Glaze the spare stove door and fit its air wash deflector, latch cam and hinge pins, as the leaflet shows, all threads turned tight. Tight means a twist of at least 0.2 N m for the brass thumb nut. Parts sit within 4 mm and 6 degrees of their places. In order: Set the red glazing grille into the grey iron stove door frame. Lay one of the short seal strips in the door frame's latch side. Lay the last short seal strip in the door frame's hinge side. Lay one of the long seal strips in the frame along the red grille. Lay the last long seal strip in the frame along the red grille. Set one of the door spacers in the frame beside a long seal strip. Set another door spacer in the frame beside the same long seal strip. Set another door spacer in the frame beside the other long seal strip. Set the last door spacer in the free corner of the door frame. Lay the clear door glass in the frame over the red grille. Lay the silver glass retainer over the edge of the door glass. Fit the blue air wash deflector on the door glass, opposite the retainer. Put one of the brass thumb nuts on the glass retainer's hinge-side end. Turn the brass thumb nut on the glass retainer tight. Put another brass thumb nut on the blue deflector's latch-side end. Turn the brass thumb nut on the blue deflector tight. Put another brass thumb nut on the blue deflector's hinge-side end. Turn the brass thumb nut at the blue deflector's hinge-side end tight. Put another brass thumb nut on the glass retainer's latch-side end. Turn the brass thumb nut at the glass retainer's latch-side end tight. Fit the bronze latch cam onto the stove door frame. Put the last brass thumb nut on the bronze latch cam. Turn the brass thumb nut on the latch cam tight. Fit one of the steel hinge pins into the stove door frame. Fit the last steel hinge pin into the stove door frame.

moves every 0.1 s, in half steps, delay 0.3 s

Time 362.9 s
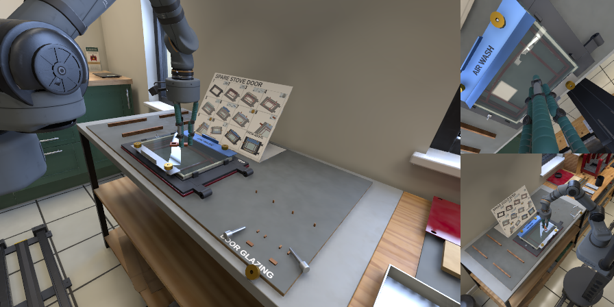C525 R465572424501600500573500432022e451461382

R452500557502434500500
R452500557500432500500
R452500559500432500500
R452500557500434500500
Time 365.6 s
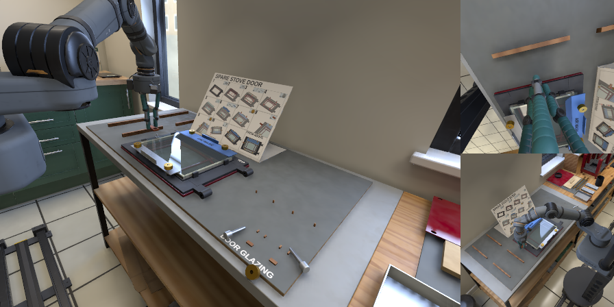C525 R422578474500600501525499597022e425480420

R507504493500498502500
R507504493500498502500
R505504493500496502500
R503506494
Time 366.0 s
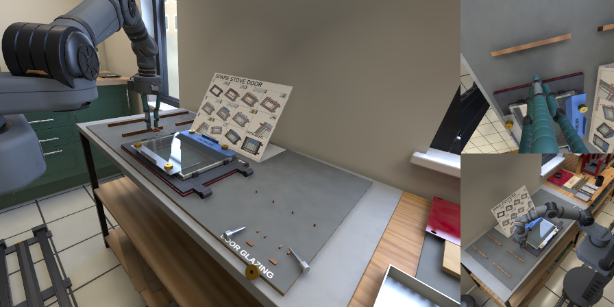C525 R423579473499600501524500597022e426480419

R502508496
R502510498
R502510500
R500510500
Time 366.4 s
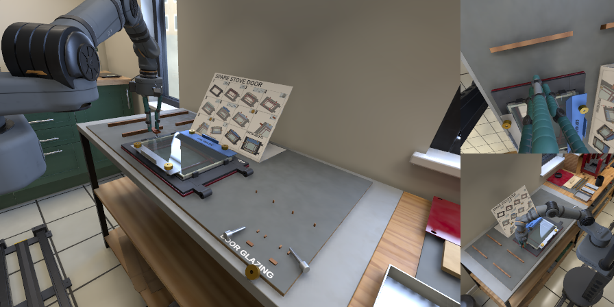C525 R424580472498600501522500598022e427480419

R500510500
R500510500
R500510500
R500510500
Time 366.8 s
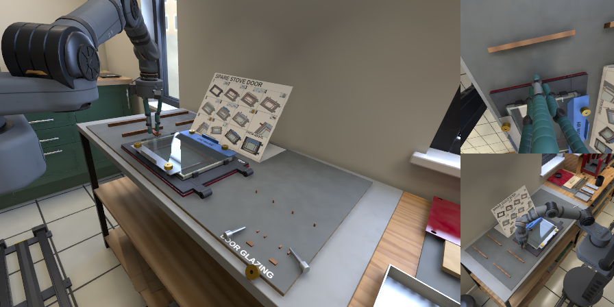C525 R424582472498600501522500598022e427482419

R500510500502500500500
R500510500
R500510500
R500508500
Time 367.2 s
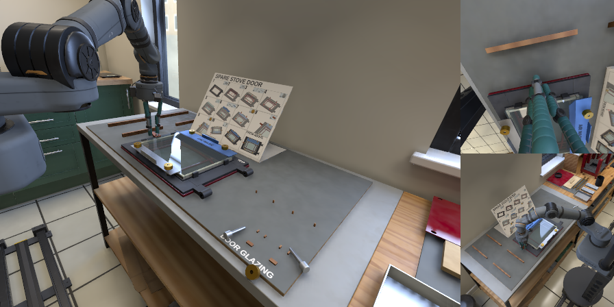C525 R424585472498600501522499598022e427483419

hold
R500500500
hold
hold
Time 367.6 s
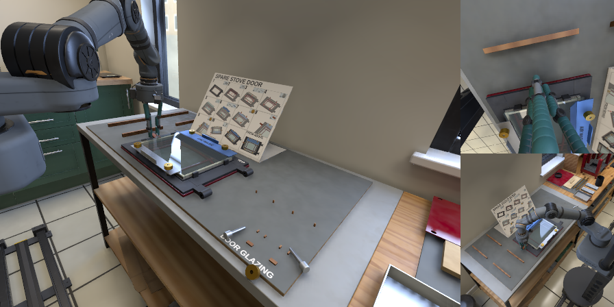C525 R424586472499600501522499598022e427483420

hold
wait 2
R500500500500500500510
hold
hold
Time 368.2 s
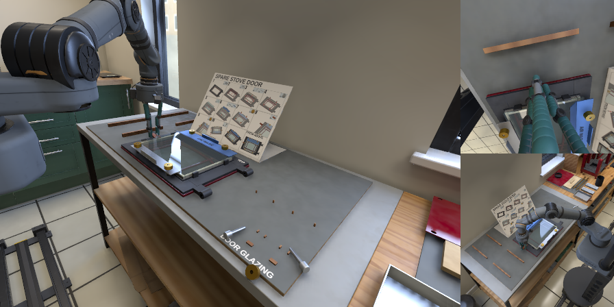C525 R424586472498600501522499598022e427483420

hold
hold
hold
hold
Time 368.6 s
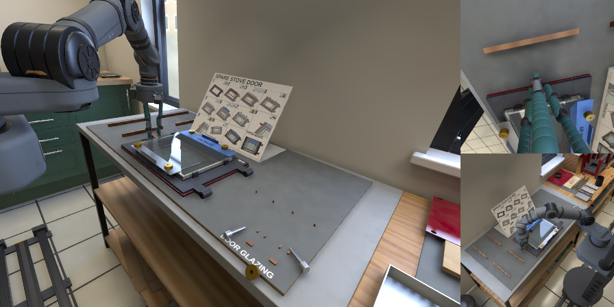C525 R424586472498600501522499598032e427483420

Re495486511
Re492478517
Re490474517
R500500500e490480517
Re489480513
Re488482515
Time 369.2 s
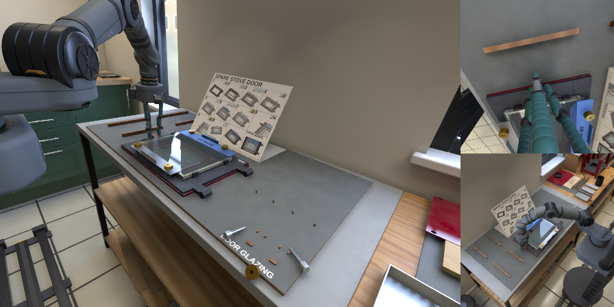C525 R424586472498600501522499598032e426479422

Re486482516
Re484484516
hold
Re483490512
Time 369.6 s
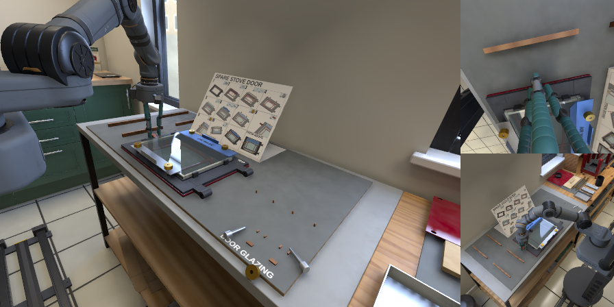C525 R424586472498600502522499598032e424475425

hold
Re481492510
hold
Re479496508
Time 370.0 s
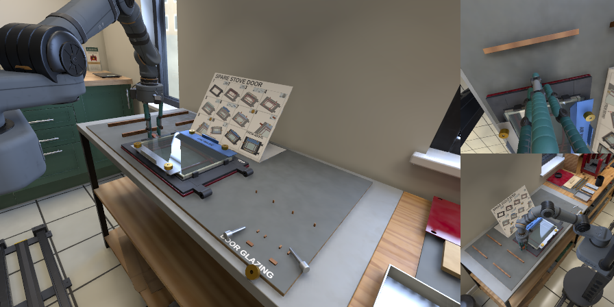C525 R424586472498600502522499598032e421473427

hold
R498500498e480500502
R500490498500506498500e480496498
R500472496500516498500e485484489
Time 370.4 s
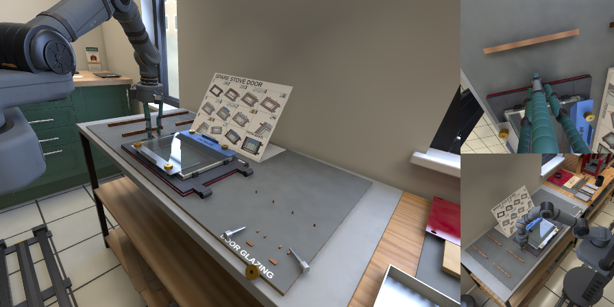C525 R424586472498600502522499598032e417472429

R509454485498534500500
R521444466498552500500
R534450442498562500500
R542472419498562500500
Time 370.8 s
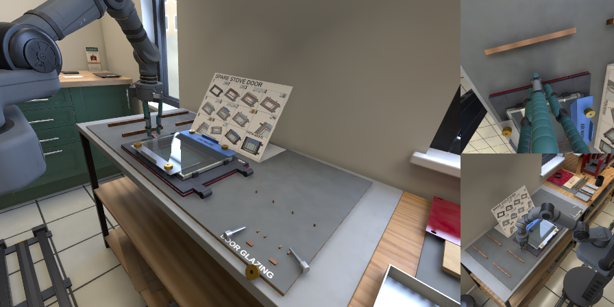C525 R424582471499600502530499595032e415469426

R548490405498562500500
R550498402498560500500
R552500402498558500500
R552500400496558500500
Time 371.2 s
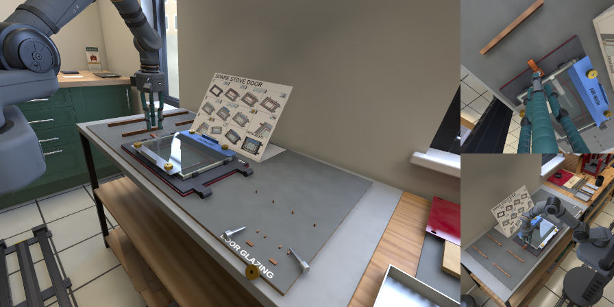C525 R432573458499600502568499573032e418458415

R552500402496558500500
R552500402498558500500
R550500400498558500500
R550500400496558500500
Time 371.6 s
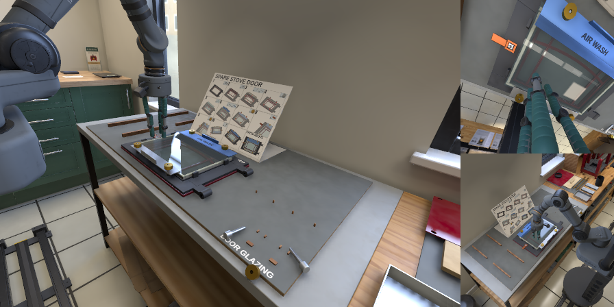C525 R443573437499600502593500536032e425452404

R552500402496558500500e531494453
R552500402498558500500
R550500400498558500500
R552500400496558500500
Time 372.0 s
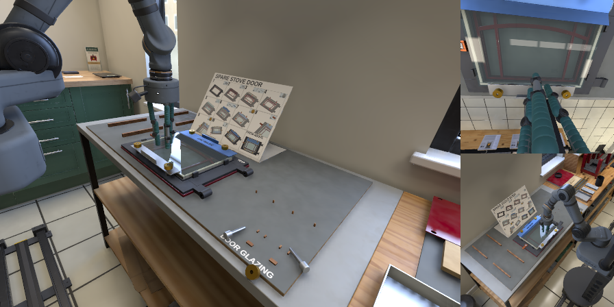C525 R454573416499600501600501493032e433449393

R552500402496558500500
R552500402498560500500
R552500402498560500500
R552500400500560500500
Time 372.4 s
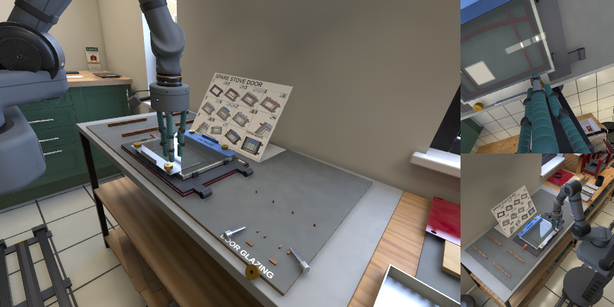C525 R466573395499600501587501451032e441448381

R550502404510558499500
R549500410524556498500
R549500410532556497500
R551498410538558496500
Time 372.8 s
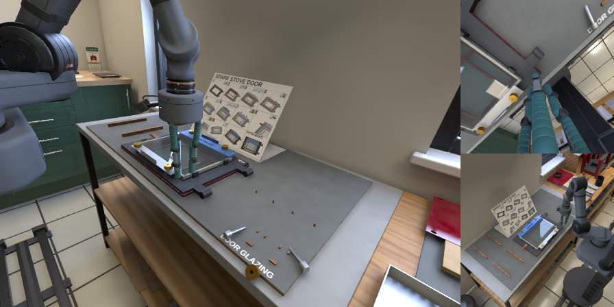C525 R477573374499600503557503418032e450448367

R553498412538558494500
R553498412538556494500
R551498410538556494500
R551498410538558494500
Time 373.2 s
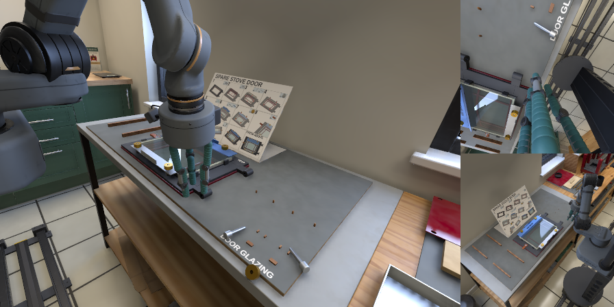C525 R488573355507596526518524405032e458451343

R551498412538558494500
R551498412538556494500
R549500414538556494500
R546508419536556494500
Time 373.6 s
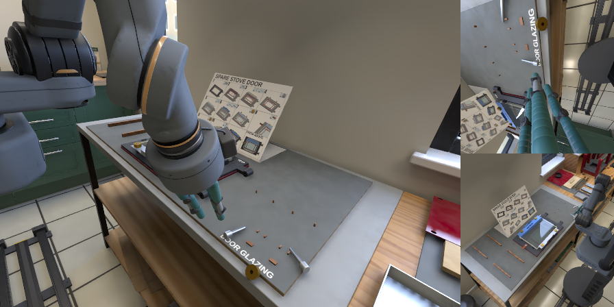C525 R499573336525586545480550416032e461458318

R534524438528542497500
R519546468514522499500
R507554491
R502544502
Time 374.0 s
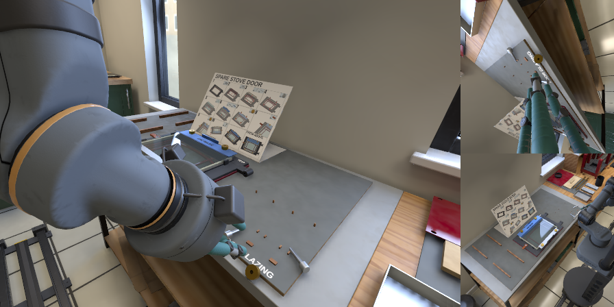C525 R510574318548571552453570446032e462469298

R498526502
R498514500
hold
R500502502
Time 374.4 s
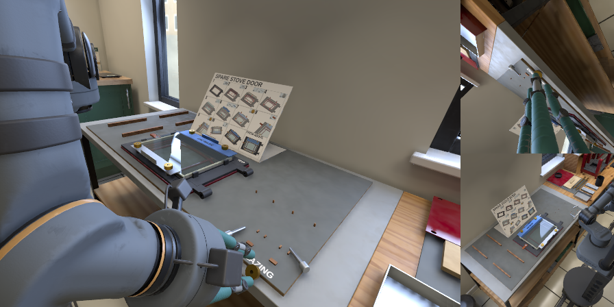C525 R512583316551569552451572452032e463478293

hold
hold
hold
hold
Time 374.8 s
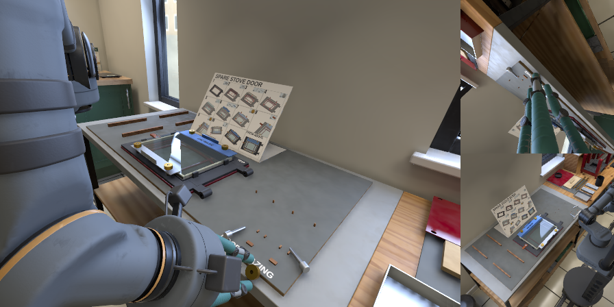C525 R512585316551569551451572451032e464478294

R509506505500498500500
R515514511498498500500
R520518514498498500500
R518520514
R515518512
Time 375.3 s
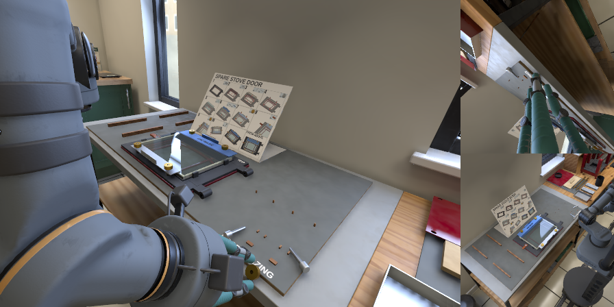C525 R513586317550570552451572450032e465479294

R511514509
R507508505
hold
hold
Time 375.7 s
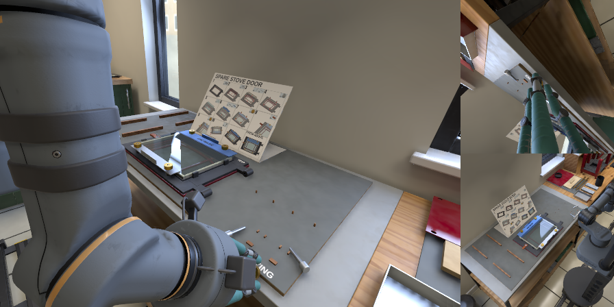C525 R516590319550570552451572450032e468483296

R500500500500500500468
hold
hold
hold
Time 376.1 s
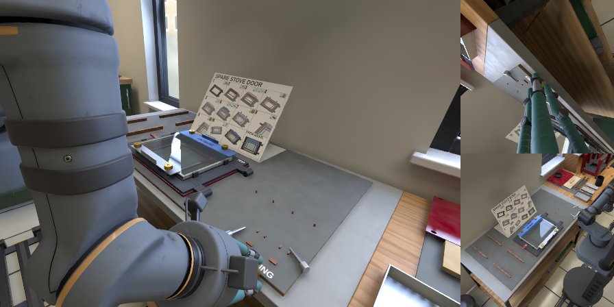C525 R517590320550570551451572450031e468483296

hold
hold
hold
hold
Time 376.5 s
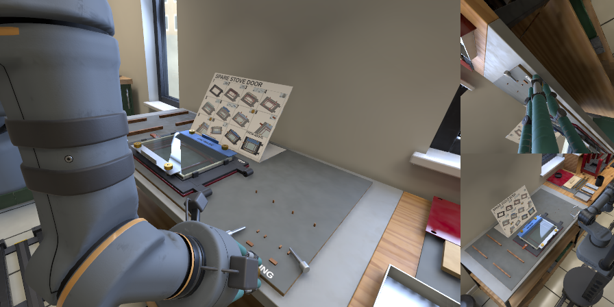C525 R517590320550570552451572450024e468483296

hold
hold
R498482500494490501500
R498460500488480501500
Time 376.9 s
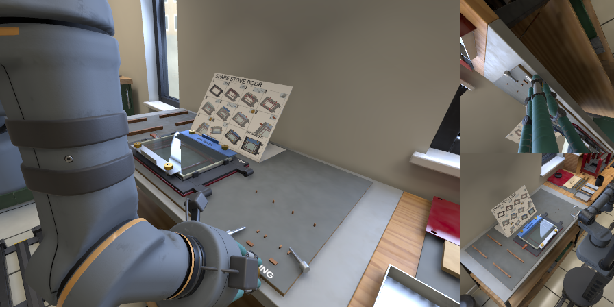C525 R517590320550570552451572450023e468483296

R496438504480468500500
R491426511476458498500
R479430530472448501500
R467446552470444501500
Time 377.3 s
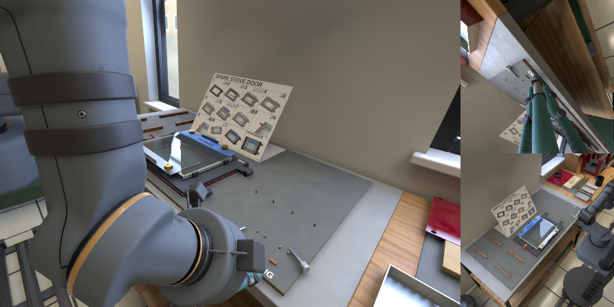C525 R516583320543574551459567438023e469474301

R457470575468442499500
R447490590468442501500
R443500594468444501500
R443500594468446501500
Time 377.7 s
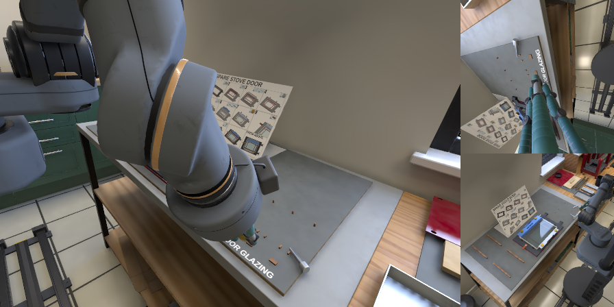C525 R510571329524585546489549414023e467460317

R443500594470448501500
R443502594470448501500
R445502592468446501500
R447500590468448501500
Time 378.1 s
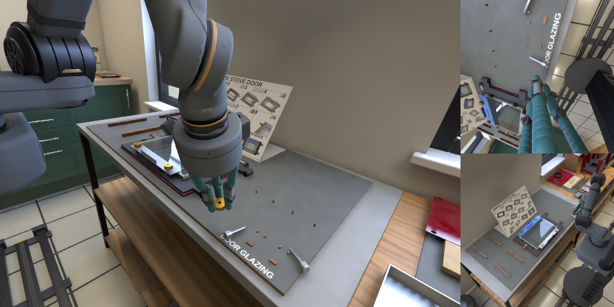C525 R497571349509595531526528407023e461452340

R447500592470448501500
R447500592472448499500
R447500590480444498500
R449500588490440499500
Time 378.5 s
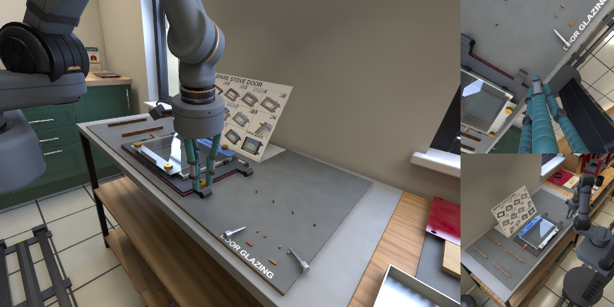C525 R485571369501600510560507421023e453448362

R451500588498434500500
R451500588500432502500
R449500590500432502500
R449500590502434502500
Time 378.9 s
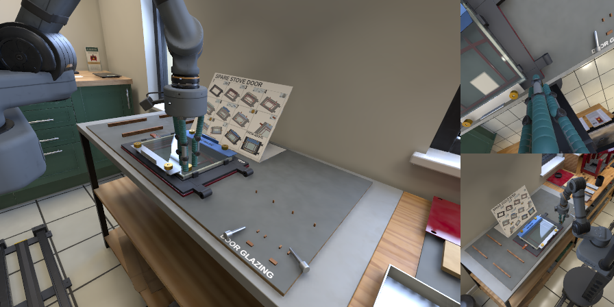C525 R474571388501600499589499455023e444448378

R449500590502434500500
R451500590502434500500
R451498590502432502500e463510546
R449500590502432502500
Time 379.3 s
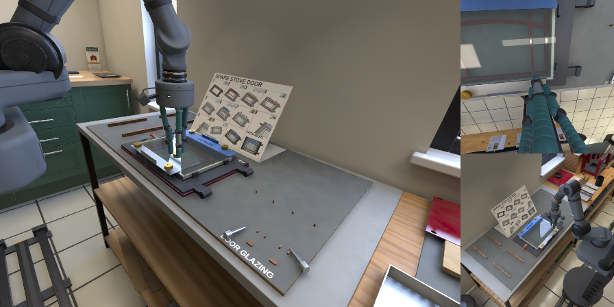C525 R463571407501600499600499504023e436448389

R449500588502434500500
R451500588502434500500
R451500590502434500500
R451500590500434500500
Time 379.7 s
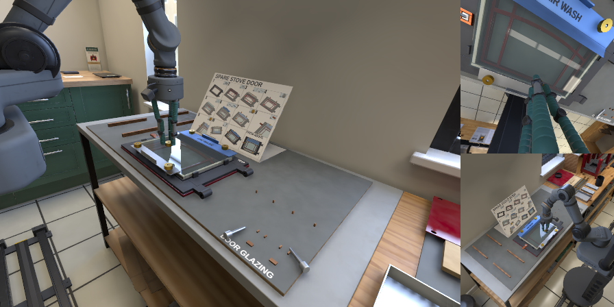C525 R452571426500600500586500552023e428451399

R449500590500432500500
R449500590502432502500
R451500590502434502500
R453500587502434502500
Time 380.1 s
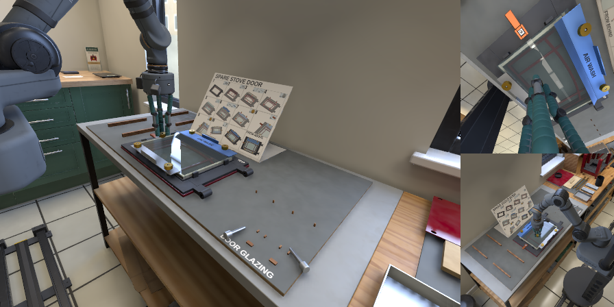C525 R441571445501600499550501587023e422455410

R459504575502440502500
R466508562502448500500
R480514538502470500500
R490516519
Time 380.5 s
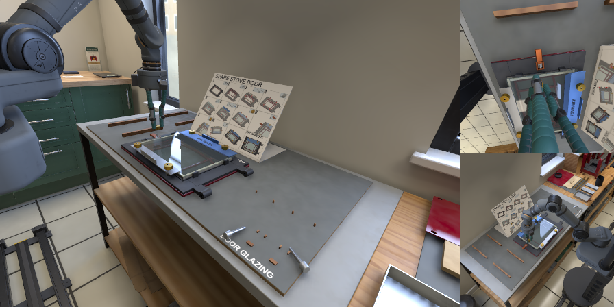C525 R430572463500600499504501600023e417461419

R497514506
R500508502502500502500
hold
hold
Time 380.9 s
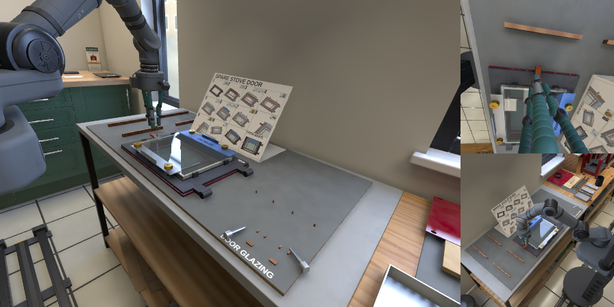C525 R427575468500600500490500600023e416465423

hold
hold
hold
hold
hold
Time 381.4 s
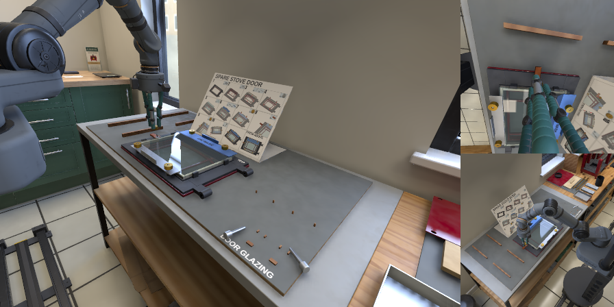C525 R428575468500600500490500599023e416465423

R502502498
R504504498
R506506495
R508506495500500498500
R507504493
R508504495
R506506495
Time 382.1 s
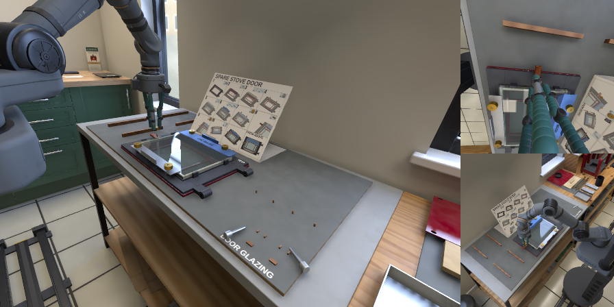C525 R429576467500600500490500599023e417465423

R506508495
R504508498
R502508500
R500510500
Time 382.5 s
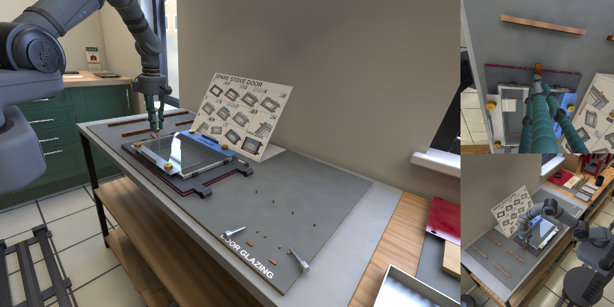C525 R430577466501600500490500599023e417465423

R500510500
R500510500
R500510500
R500510500
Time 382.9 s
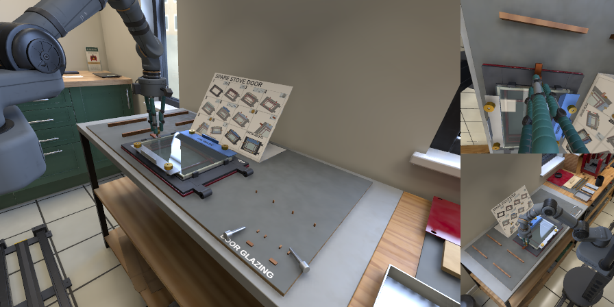C525 R430580466501600500490500599023e418466424

R500510500
R500512500
R500500500
hold
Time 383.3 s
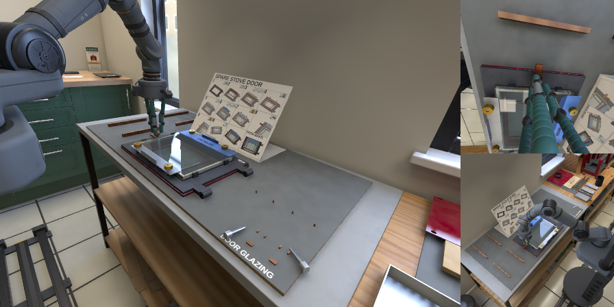C525 R430581466501600500490500599023e418467425

hold
hold
hold
hold
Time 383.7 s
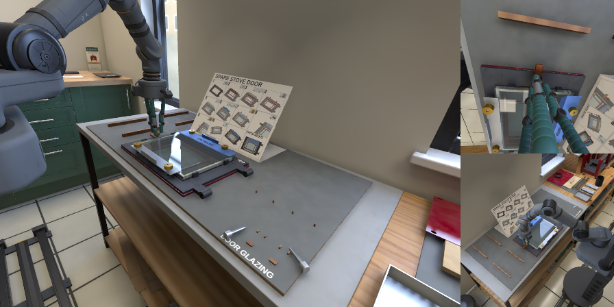C525 R430581466501600500490500599023e418467424

R500500500498542502500
R500500500498586502500
R500500498500604502500
R500500498500604500500
R500500498500604500500
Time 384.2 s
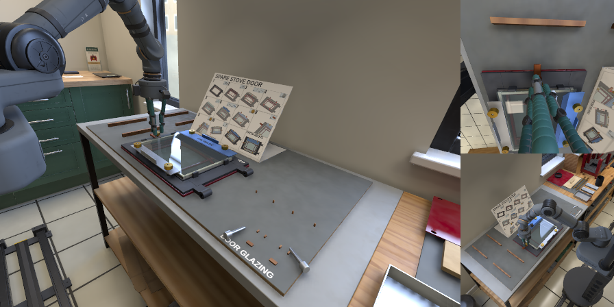C525 R430581466500600500520500598023e418468425

R500500498500606502500
R500500498500606502500
R498500498500604500500
R498500498498604500500
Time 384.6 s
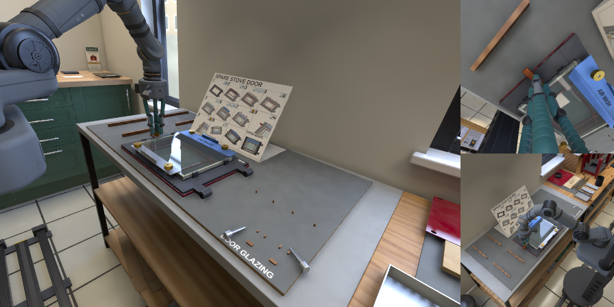C525 R430581466500600500584500555023e417468425

R498500498500604502500
R498500498500606500500
R498500498500606500500e486508497
R498500498500604500500
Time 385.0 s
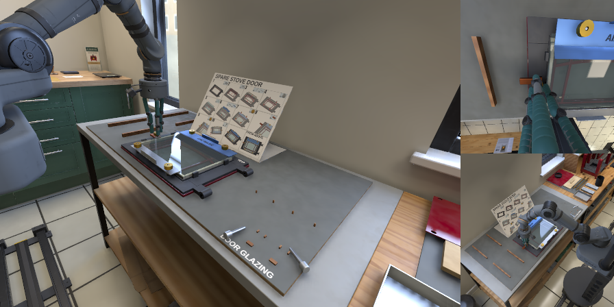C525 R430581466500600500598500481023e415469424

R498500500500604500500
R498500500500604502500
R498500500500604500500
R498500500500604500500
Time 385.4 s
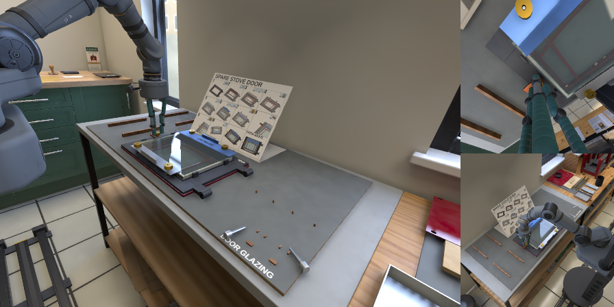C525 R430581466500600500556500417023e413470424

R498500500500606500500
R500500500500606500500
R500500500500604500500
R500500500500604500500e487514493
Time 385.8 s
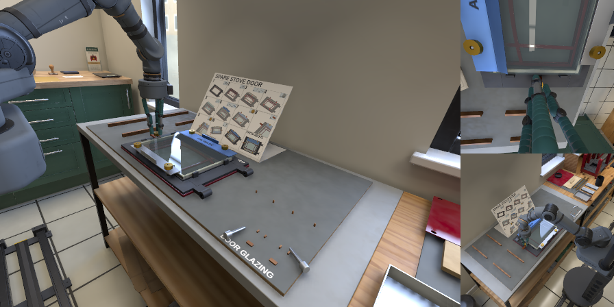C525 R430581466500600500481500402023e411472423

R500500500500604500500
R500500500500606500500
R500500500500604500500
R500500500500604500500
